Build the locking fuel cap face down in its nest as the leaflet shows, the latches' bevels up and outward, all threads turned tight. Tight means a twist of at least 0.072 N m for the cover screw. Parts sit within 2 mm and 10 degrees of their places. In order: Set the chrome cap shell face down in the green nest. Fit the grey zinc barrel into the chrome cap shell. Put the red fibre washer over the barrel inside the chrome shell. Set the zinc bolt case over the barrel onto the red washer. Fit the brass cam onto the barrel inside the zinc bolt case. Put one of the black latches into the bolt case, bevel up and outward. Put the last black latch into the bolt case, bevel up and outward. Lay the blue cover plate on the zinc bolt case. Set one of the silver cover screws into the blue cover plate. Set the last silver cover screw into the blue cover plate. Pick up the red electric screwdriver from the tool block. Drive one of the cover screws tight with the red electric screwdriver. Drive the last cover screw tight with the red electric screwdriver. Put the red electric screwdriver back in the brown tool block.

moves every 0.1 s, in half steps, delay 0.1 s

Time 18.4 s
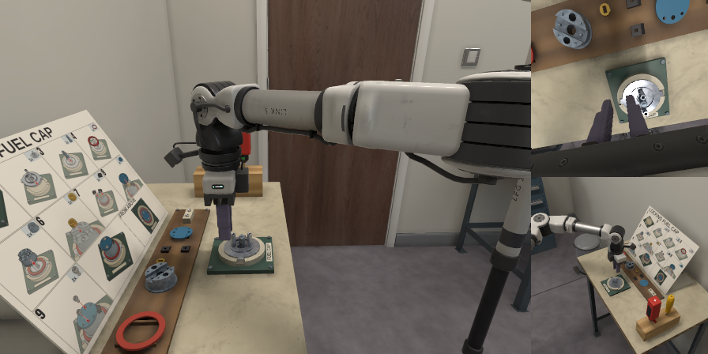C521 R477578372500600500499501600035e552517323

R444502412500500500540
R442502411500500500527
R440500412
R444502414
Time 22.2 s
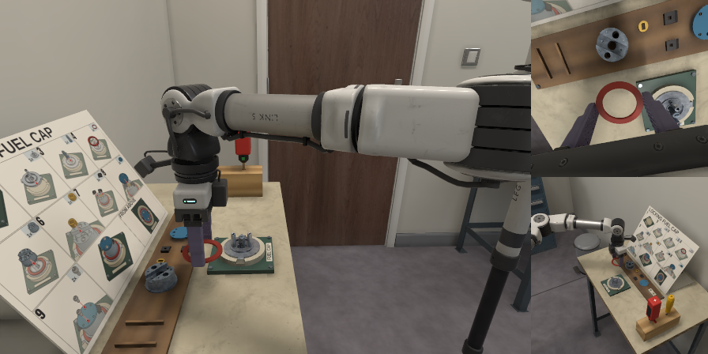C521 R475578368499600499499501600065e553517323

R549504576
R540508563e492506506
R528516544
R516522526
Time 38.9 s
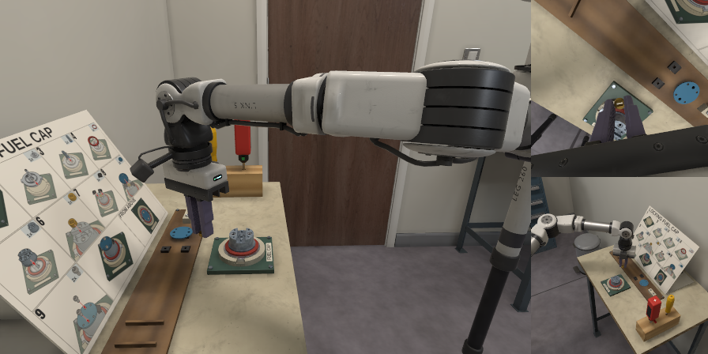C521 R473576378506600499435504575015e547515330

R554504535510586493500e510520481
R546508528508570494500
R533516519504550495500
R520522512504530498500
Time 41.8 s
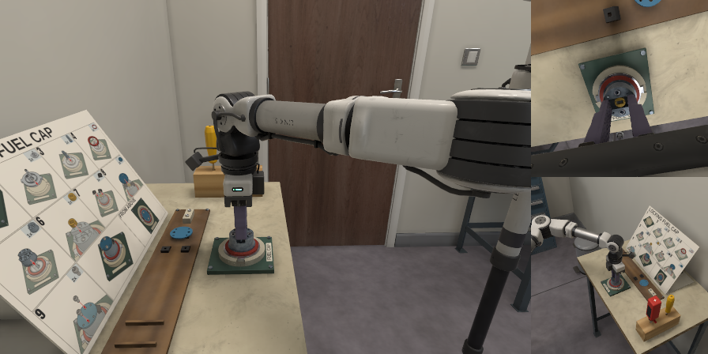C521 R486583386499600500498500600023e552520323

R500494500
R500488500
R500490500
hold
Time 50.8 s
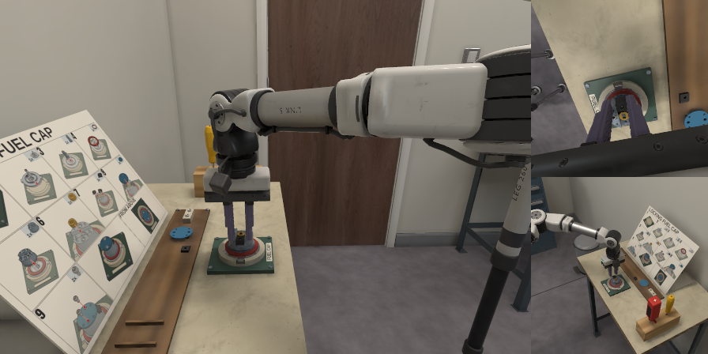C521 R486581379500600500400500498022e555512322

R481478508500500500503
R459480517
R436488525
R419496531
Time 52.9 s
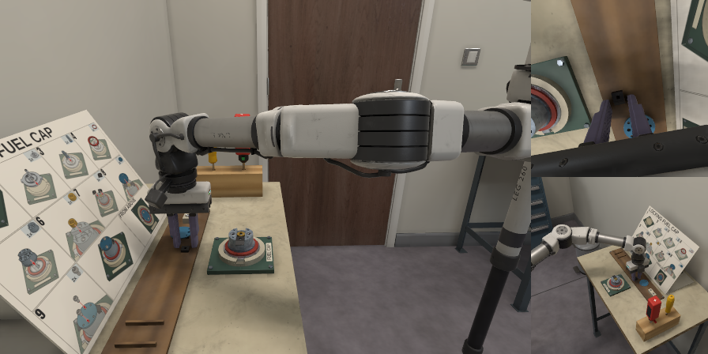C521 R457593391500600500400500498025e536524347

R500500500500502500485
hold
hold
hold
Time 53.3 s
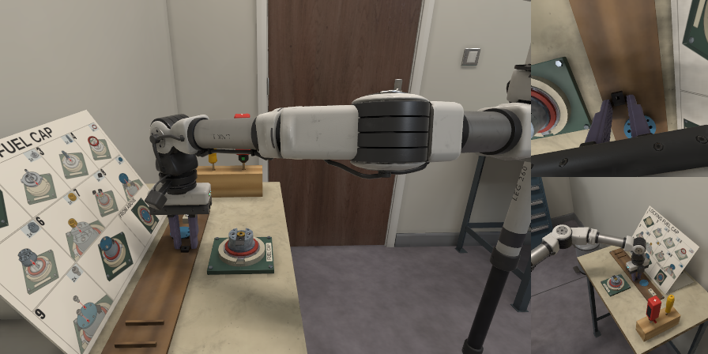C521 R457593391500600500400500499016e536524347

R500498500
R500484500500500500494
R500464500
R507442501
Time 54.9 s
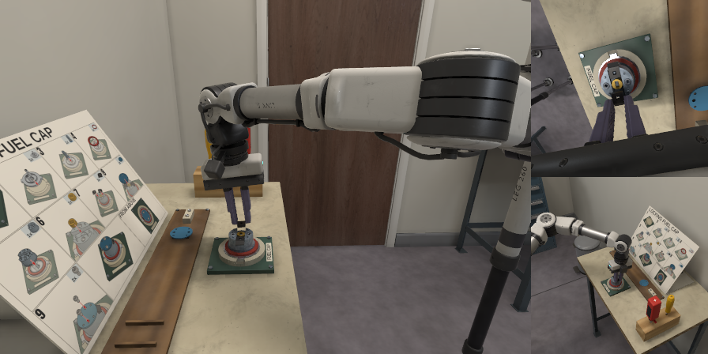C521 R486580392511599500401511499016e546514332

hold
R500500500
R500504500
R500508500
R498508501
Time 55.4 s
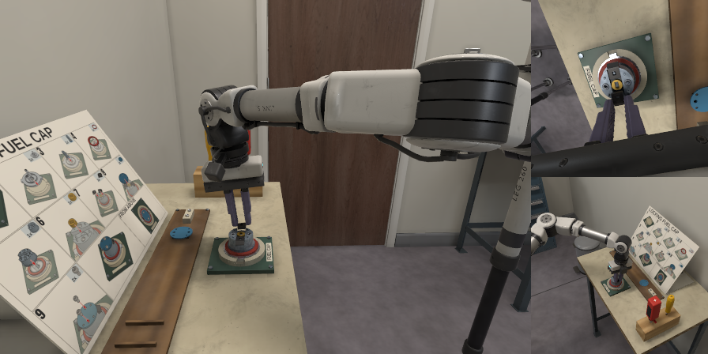C521 R486581392511599500401511499016e546514332

R498506501
R498504501
R497502499
R497502499502502504500
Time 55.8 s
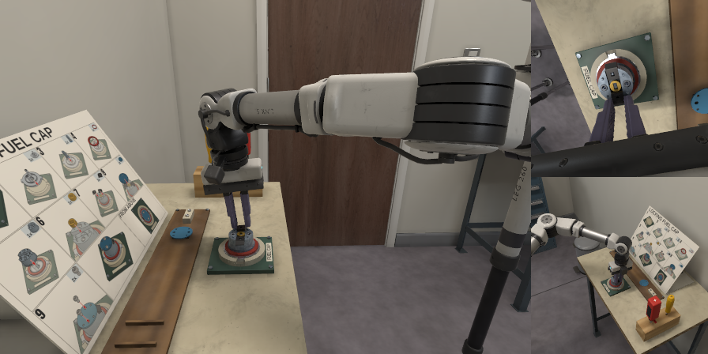C521 R486582392510599500401510499016e546515332

R500502500501502506500
R500502500500500509500
R500502500498500510500
R502502499501500511500
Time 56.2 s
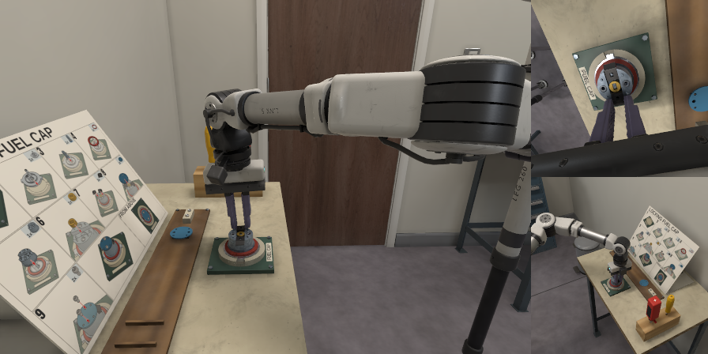C521 R486583392504600500400504500016e548514330

R502504499500500509500
hold
hold
hold
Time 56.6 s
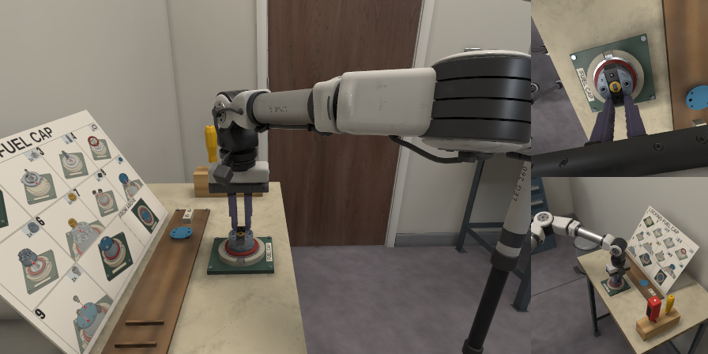C521 R486583392500600500400500500016e549513329

R500502500500500500510
R500502500500500500506
hold
hold
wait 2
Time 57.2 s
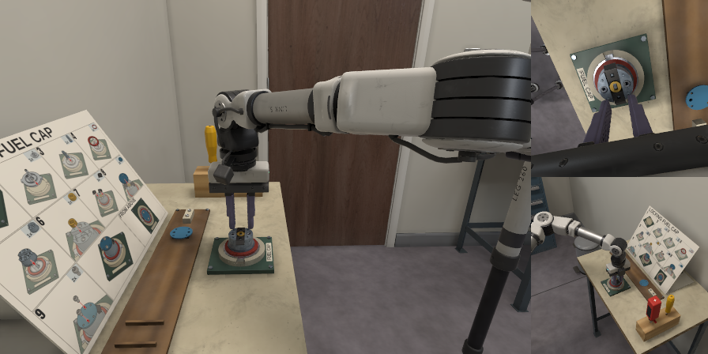C521 R486583392500600500400500500023e549513329

R500498500
R500490500
R500488500
R500492500
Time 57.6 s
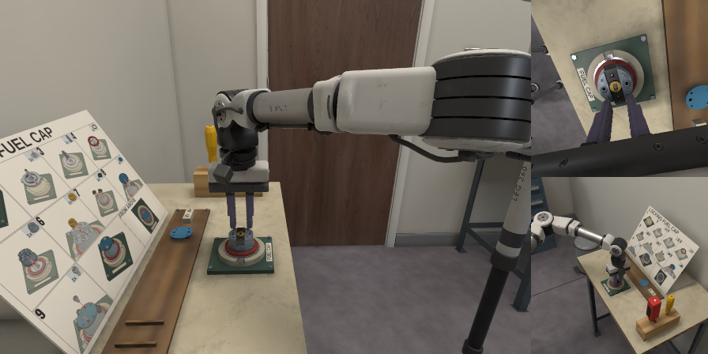C521 R486582392500600500400500500022e549512329

hold
hold
R493488504
R479476507500500500536
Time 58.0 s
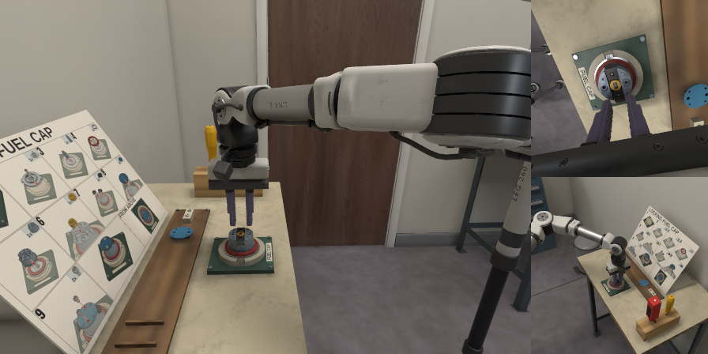C521 R486581392500600500400500500022e549512329

R455478513
R432488520
R412496526500498500500
R404502528
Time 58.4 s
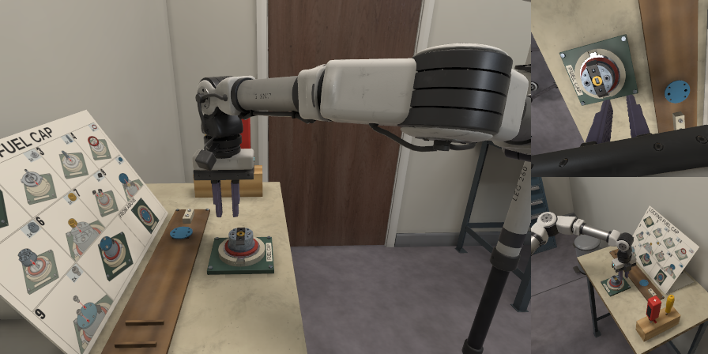C521 R474577395500600500400500500034e541513340

R406512527
R416522524
R440536518
R463546511
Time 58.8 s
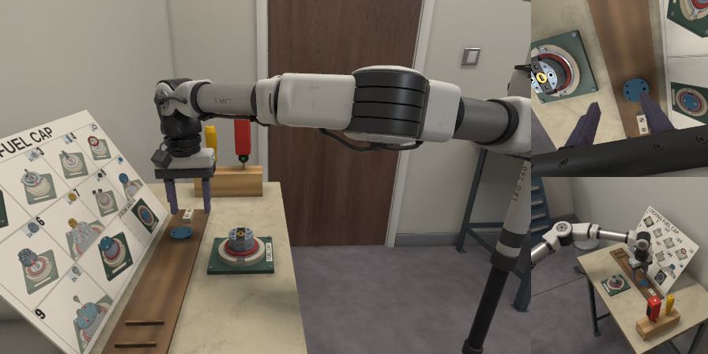C521 R456580401501600500400501499058e532520357

R481542503
R492530502
R498514501
R500506500
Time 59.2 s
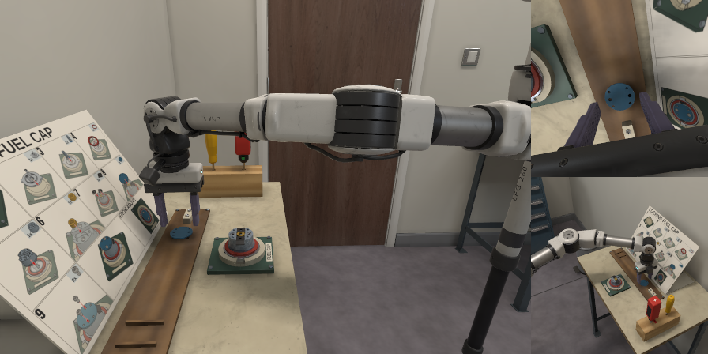C521 R452588402501600500400501499058e531524360

hold
hold
R500510500
R500520500
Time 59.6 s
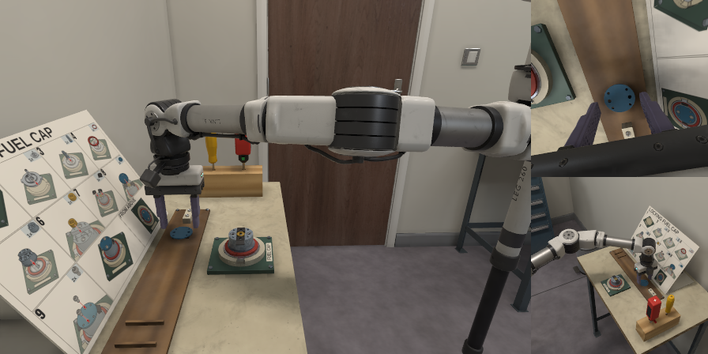C521 R452588402500600500400500499058e531524359

R500524500500498500500
R500518500
R500508500
hold
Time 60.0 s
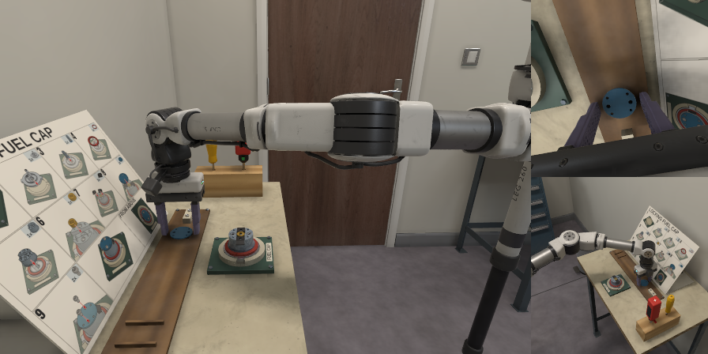C521 R452593402500600500400500498058e531526359

R500500500500500500483
hold
hold
hold
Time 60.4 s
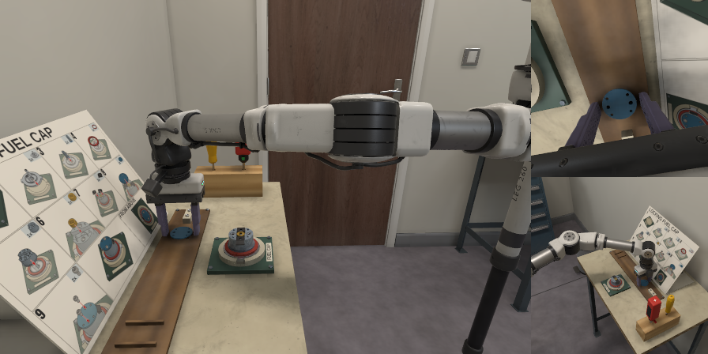C521 R452593402500600500400500498047e531526359

R500496500
R500482500
R502464499
R507442496
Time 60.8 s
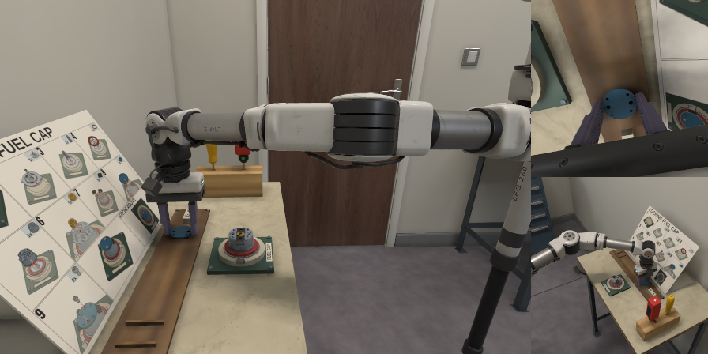C521 R452590402500600500400500498047e531524359

R516428492
R531432486
R547446477
R566470467
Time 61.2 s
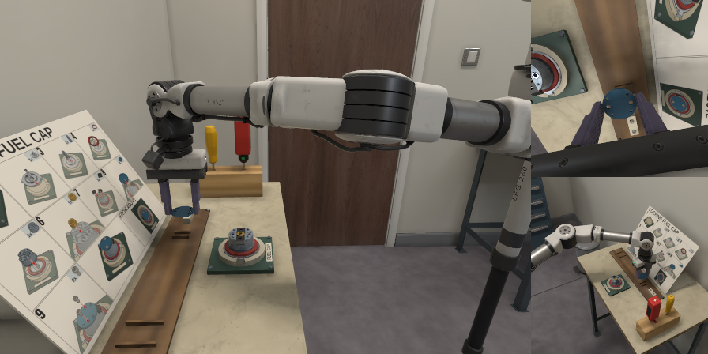C521 R457576400500600500400500498047e535515351

R581488462
R587498459501498497500
R583502461
R573506466e548494436
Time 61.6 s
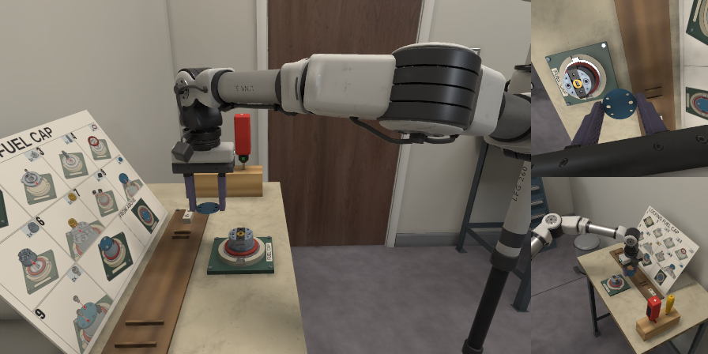C521 R474574391500600500400500498047e546510334

R560510473500498500500
R542518480
R523520488
R511518494
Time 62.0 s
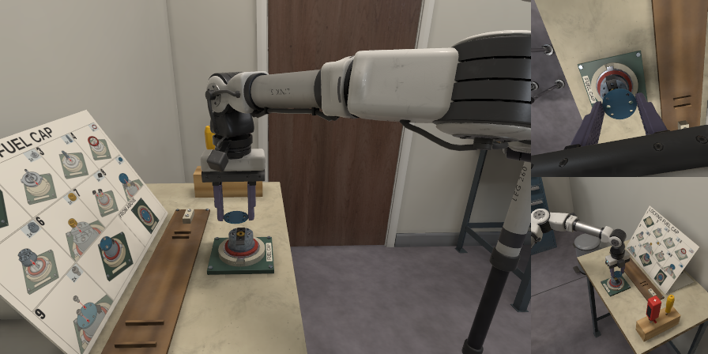C521 R485576386499600500400499496047e552510326

hold
R500504500
hold
hold
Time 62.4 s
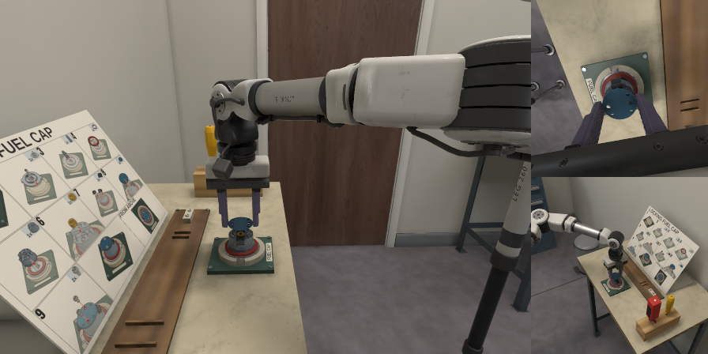C521 R486578386500600500400500497047e552511325

hold
R500502500
R500506500
R500508500
R500510500
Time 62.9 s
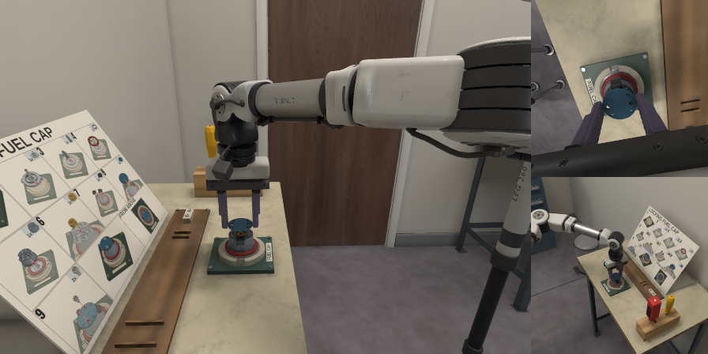C521 R486579386500600500400500497047e552511325

R500510500
R500508500
R500508500
R500510500
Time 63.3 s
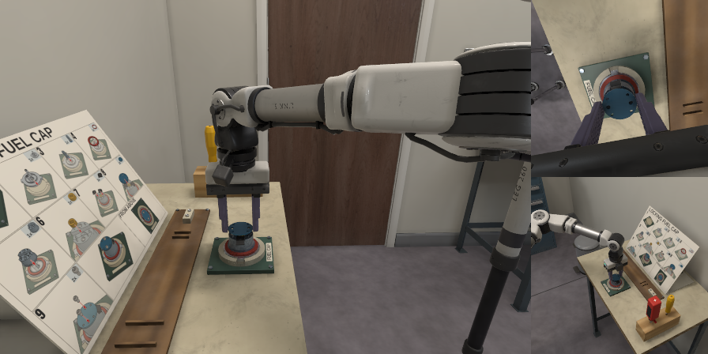C521 R486581385500600500400500497047e552512325

R500510500
R501510502
hold
R500504500
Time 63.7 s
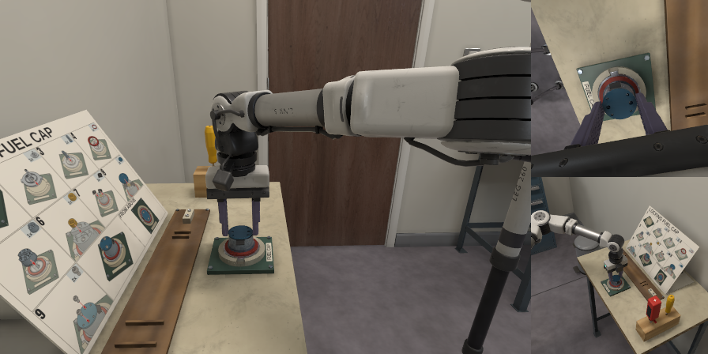C521 R486583386500600500400500496047e552513325

hold
hold
R500500500
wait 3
R500500500500500500510
R500500500500500500508
hold
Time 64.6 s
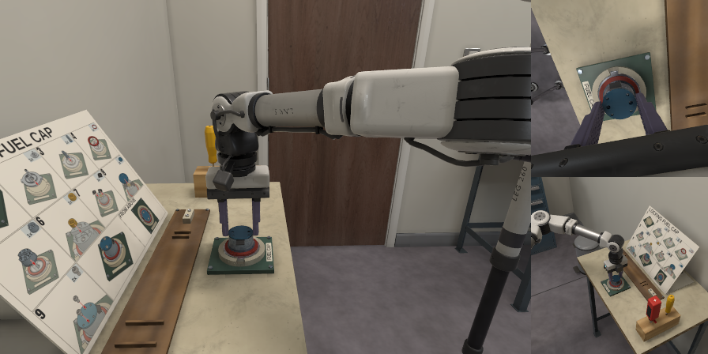C521 R486583386500600500400500497047e552513325

hold
R498494501
R496480502
R489470510499500498463
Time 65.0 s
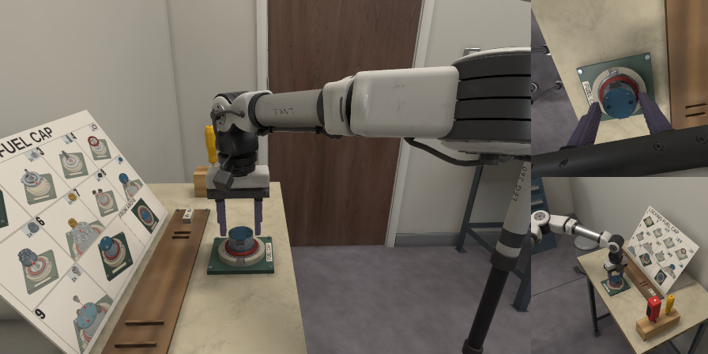C521 R486582386500600500400500497055e552512326

R471474527
R452484546500500500500
R435494561
R424498570500502500500
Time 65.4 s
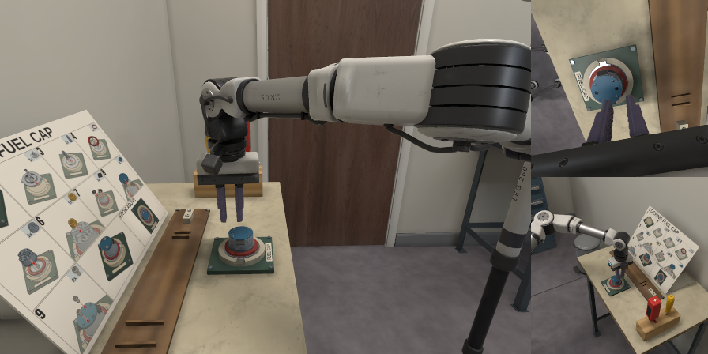C521 R478577393500600500400500497018e544512336

R419500574
R421502573501502502500
R425508571499502503500
R433518562499502503500
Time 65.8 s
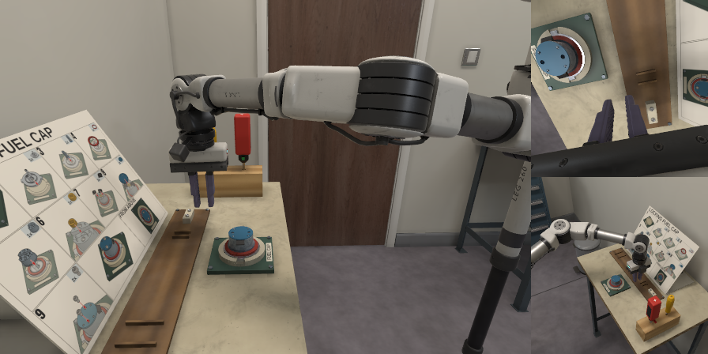C521 R461577408501600500400501498018e533517359

R450534547
R468540528
R484536513
R495526503
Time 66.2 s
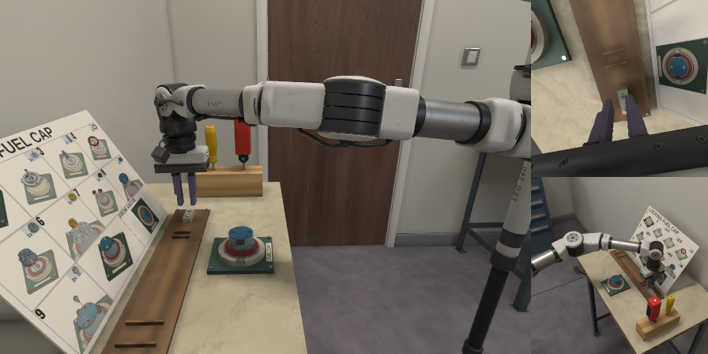C521 R452584418501600500400501499018e529523371

hold
R499504498500502500500
hold
R500500500500500500500
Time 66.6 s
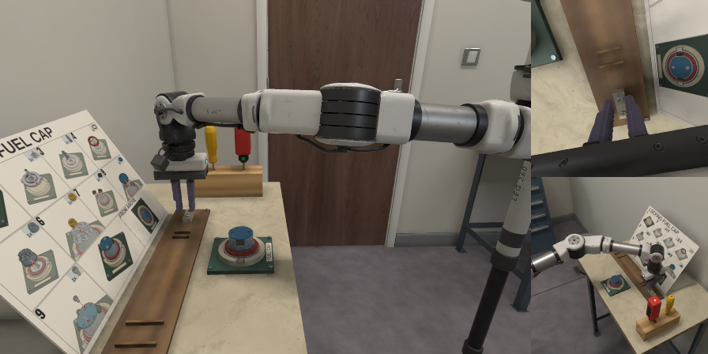C521 R452587418501600500400501499018e529524371

R501504502
R499512503
R499520503
R501518502
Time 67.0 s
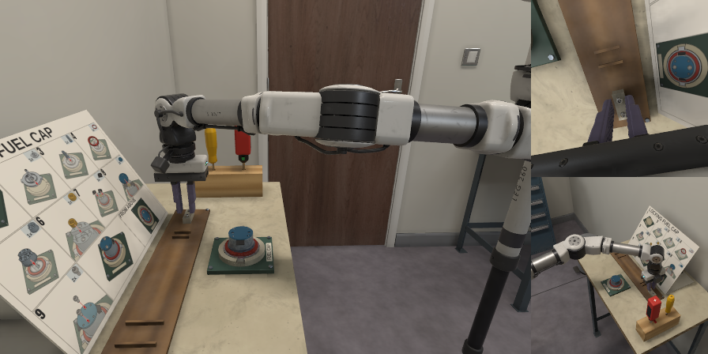C521 R452589418500600500400500499018e529525372

R501514502
R500506500
hold
R500500500501500502482
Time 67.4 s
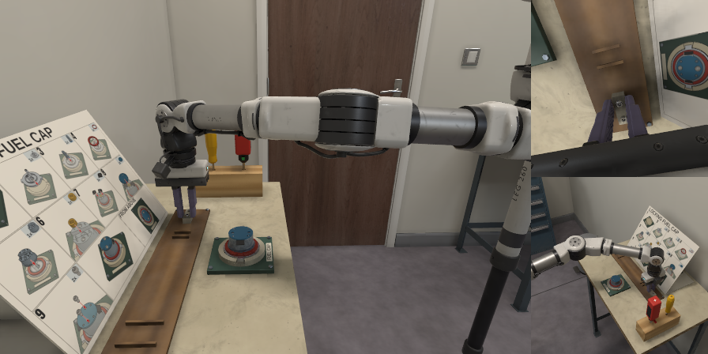C521 R452591418500600500400500499018e529526372

hold
hold
hold
R500498500
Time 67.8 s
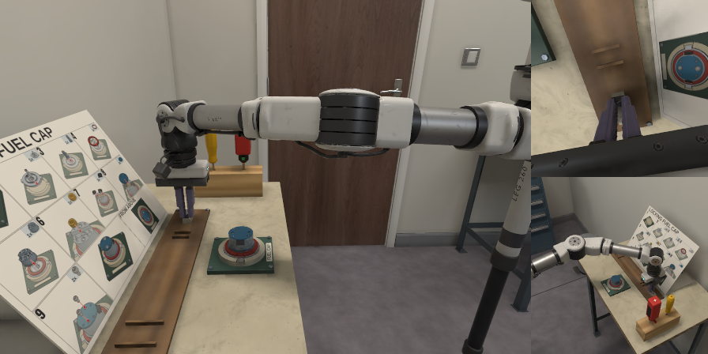C521 R452591418500600500400500499008e529526371

R500484500
R500464500
R503442494
R510426485
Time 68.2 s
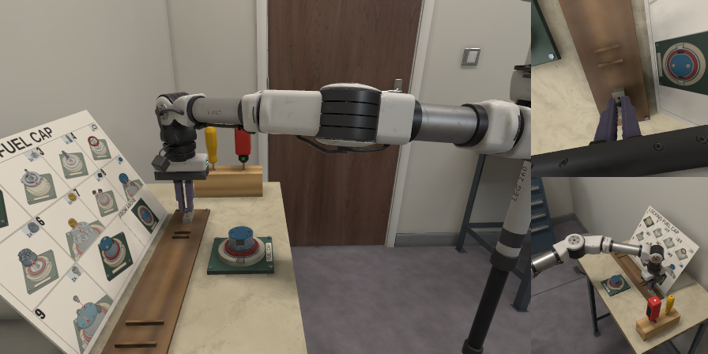C521 R452584418499600500400499499008e529522370

R527434470
R545454453499500498500
R560476434
R569492425
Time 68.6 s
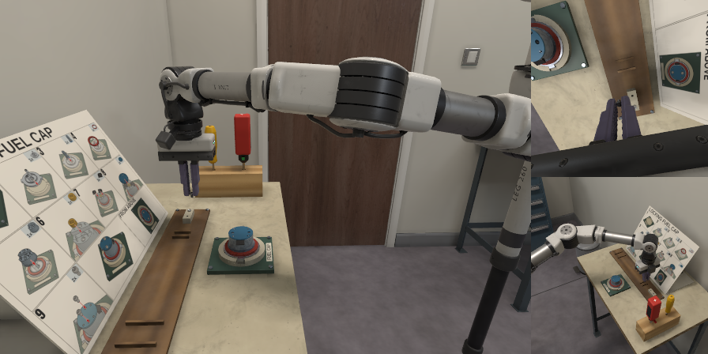C521 R461573408499600499400499499008e534513356

R574500422
R574502422
R566504429
R555508442
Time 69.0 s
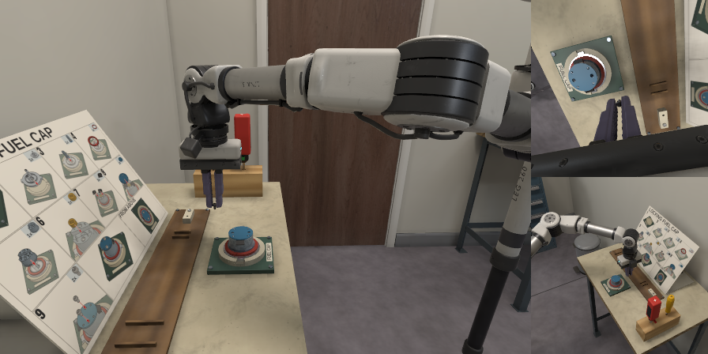C521 R476573392499600500400499499008e546509335

R539516459
R524522474
R511520487e508514485
R503512496
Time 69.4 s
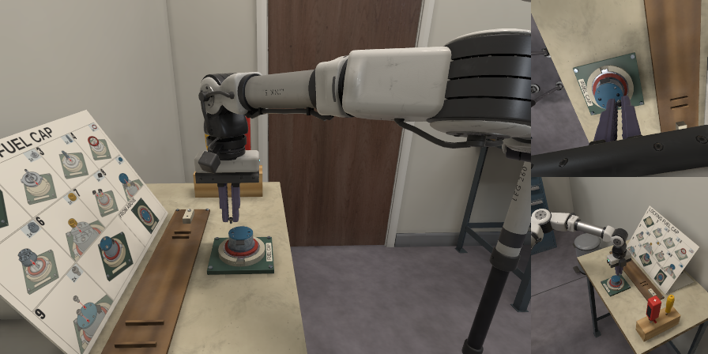C521 R482576385500600500400500499008e551510328

hold
R500502500
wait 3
R500502500
R501506502
